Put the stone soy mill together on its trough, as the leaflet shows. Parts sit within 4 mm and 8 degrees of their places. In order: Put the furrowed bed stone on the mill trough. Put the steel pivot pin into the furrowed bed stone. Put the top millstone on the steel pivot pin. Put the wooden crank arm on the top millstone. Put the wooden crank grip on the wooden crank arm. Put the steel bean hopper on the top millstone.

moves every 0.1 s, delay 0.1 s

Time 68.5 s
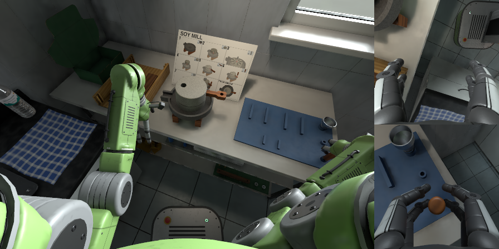C558 R661668321539586534566500425020t519482646i518517646m482520647r482480647e571622259 L458646342500600500502500400126t518574647i518426647m482426647r482574647e453607269

Rt500507497r500514495
Ri500494498m500487495
Rt500495502i500509504m500499500r500501500
Ri500511505m500499501
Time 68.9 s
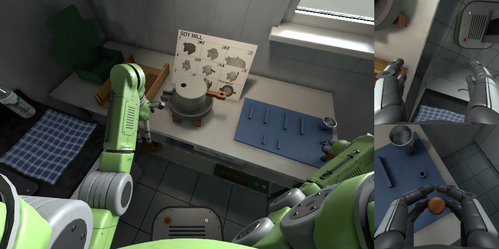C558 R661669321539586534566500425001t519489643i518507642m482519646r482482646e571622259 L458646342500600500502500400126t518574647i518426647m482426647r482574647e453607269

Rt500494503m500498501
R499498499r500503500
R499491499t500499501m500496500
R499482500m500496499
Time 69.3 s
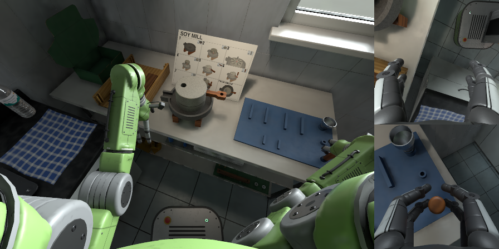C558 R661668320538586534566500425018t519482646i518517647m482520648r482480647e571622259 L458646342500600500502500400126t518574647i518426647m482426647r482574647e453607269

R496474505500500500500m500495499r500504499
R491471512
R482469523500497500500m500495498r500505499e501492509
R474471532500495500500m500495498e499493511
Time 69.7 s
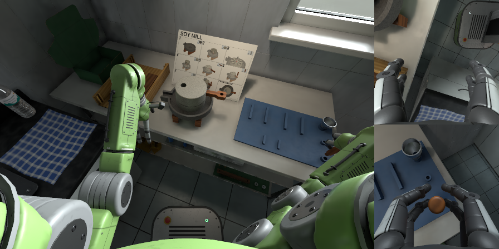C558 R658658324538586534566500425019t519482647i518517647m482519648r482480647e572620260 L458646342500600500502500400126t518574647i518426647m482426647r482574647e453607269

R469476538500493500500r500506498e498493513
R467480540500491500500m500495498e498492513
R464484539500490501500m500494498e497494513
R462485537500490501500r500507498
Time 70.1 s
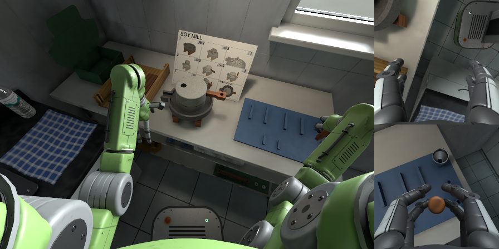C558 R646649340535586537574499433019t519482647i518517647m482519647r482481647e571617265 L458646342500600500502500400126t518574647i518426647m482426647r482574647e453607269

R461485536500490500500
R460485536501490500500
R458486534501490501500m500493498
R457485532500490501500m500493497r500508497
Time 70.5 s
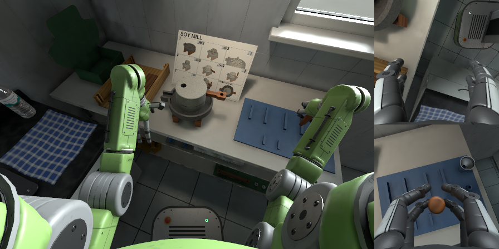C558 R629644356529586542583499444019t519482647i518517647m482519647r482481647e568615270 L458646342500600500502500400126t518574647i518426647m482426647r482574647e453607268

R456485530500490500500
R455486529500490500500m500492497
R454486527501490501500r500508497
R453485524501490501500
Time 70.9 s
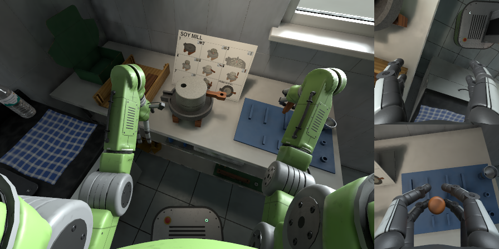C558 R611638369523586545590499456019t519482647i518517647m482519647r482481647e565612275 L458646342500600500502500400126t518574647i518426647m482426647r482574647e453607268

R452485522500490501500m500491497
R451485521500490500500
R450485519500490500500r500509497
R449486516500490500500m500490497
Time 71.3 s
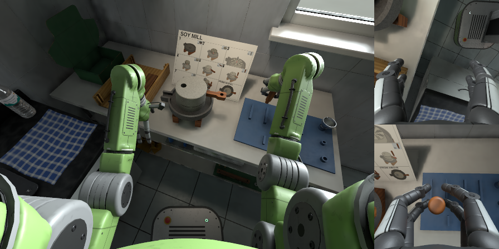C558 R591632378517586548595499469019t519482647i518517647m482519647r482481647e561609279 L458646342500600500502500400126t518574647i518426647m482426647r482574647e453607268

R448485514501490501500
R448486512501490501500e487495509
R447486510500490501500e487494510
R447486508500490500500m500489497r500510497e486493509
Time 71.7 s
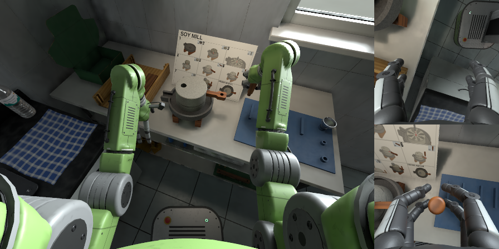C558 R569626384509586550598499482019t519482647i518517647m482519647r482481647e555606283 L458646342500600500502500400126t518574647i518426647m482426647r482574647e453607268

R450488506500492500500e485494508
R453493504500494501500
R461498502500496501500m500489497
R469503500r500511497
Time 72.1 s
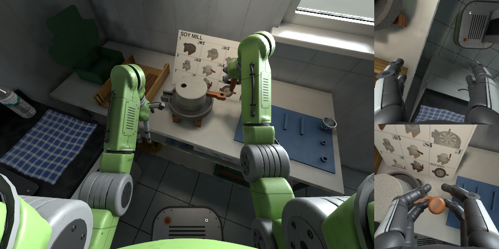C558 R549623387504586551600500492019t519482647i518517647m482519647r482481647e549604286 L459646342500600500502500400126t518574647i518426647m482426647r482574647e453607268

R481507499
R491508499m500488497
R498506499
R500502499m500488496r500512496
